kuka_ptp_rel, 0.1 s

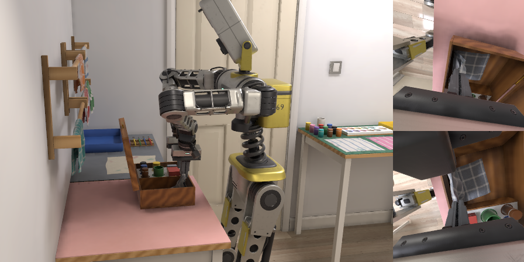R joints 88 52 -124 139 59 -58 4, 252 -141 120, 2 19 -98, 100 0 2, 3. L joints 91 3 -120 117 69 -54 31, 252 -56 113, 2 -19 -98, 100 -1 2, 2. Torso joints 485. Base. Camera 572 1535 716, -22 -94 -25, -98 22 2

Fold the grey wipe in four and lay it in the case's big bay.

R: PTP_REL {A1 0.37, A2 -0.47, A3 -0.45, A4 -0.52, A5 0.47, A6 0.44, A7 -0.13}
R: GRIP(0.8)
L: PTP_REL {A1 -0.14, A2 0.09, A3 -0.07, A4 -0.52, A5 0.60, A6 0.28, A7 -0.78}
L: GRIP(0.0)
